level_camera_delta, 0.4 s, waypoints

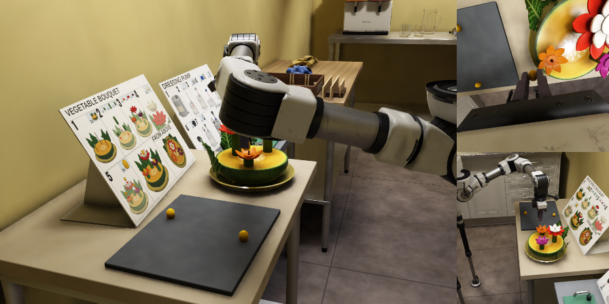R 35 350 1030, 1 100 0, 29 0 96, 17. Base. Camera 494, -1 34 94, 100 2 0

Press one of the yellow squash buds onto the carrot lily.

R506500548500501500483 B500500500
